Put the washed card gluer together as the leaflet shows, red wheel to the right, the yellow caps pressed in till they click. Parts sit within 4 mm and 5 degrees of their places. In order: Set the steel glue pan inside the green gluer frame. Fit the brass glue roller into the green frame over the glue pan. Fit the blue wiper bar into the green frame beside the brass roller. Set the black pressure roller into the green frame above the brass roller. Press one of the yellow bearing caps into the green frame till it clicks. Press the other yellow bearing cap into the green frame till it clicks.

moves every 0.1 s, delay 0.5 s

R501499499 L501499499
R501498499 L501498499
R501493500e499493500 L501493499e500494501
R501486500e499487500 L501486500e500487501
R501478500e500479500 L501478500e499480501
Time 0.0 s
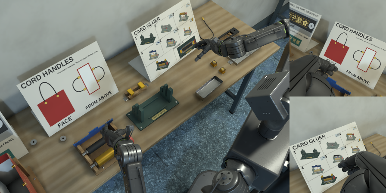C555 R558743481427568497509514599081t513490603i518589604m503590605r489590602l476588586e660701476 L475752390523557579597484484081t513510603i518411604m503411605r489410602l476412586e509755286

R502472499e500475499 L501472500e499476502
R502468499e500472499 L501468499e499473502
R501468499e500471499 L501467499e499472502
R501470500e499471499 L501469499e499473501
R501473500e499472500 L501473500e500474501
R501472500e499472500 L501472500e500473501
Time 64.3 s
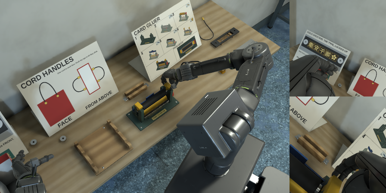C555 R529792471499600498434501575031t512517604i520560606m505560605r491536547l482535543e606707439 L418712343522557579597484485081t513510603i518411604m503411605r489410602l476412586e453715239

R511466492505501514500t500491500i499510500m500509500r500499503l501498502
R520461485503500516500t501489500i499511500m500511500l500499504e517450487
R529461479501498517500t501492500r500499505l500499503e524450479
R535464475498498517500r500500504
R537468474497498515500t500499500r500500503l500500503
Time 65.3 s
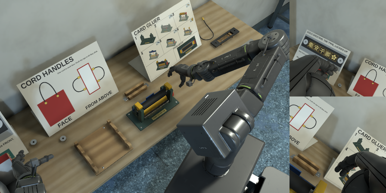C555 R539772464472596502437480575060t513503605i520575606m505575606r492534553l482533547e618683430 L418712343522557579597484484081t513510603i518411604m503411605r489410602l476412586e453715239

Rl500500501
hold
hold
hold
hold
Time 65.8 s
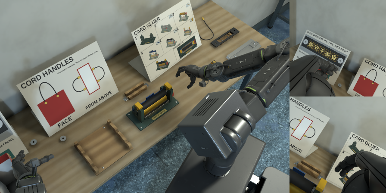C555 R545768460465594500438477575060t513503605i520576606m505576606r492534555l482533549e625682423 L418712343522557579597484485081t513510603i518411604m503411605r489410602l476412586e453715239

hold
hold
hold
R501499499
hold
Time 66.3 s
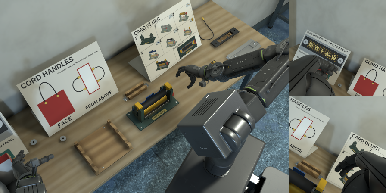C555 R545768460465594500438477575060t513503605i520576606m505576606r492534555l482533550e625682423 L418712343522557579597484485081t513510603i518411604m503411605r489410602l476412586e453715239

hold
hold
hold
hold
hold
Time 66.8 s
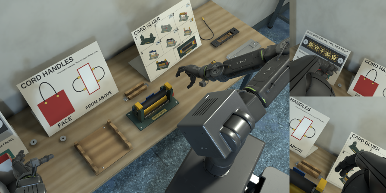C555 R545768460465594500438477575060t513503605i520576606m505576606r492534555l482533550e625682423 L418712343522557579597484485081t513510603i518411604m503411605r489410602l476412586e453715239

done
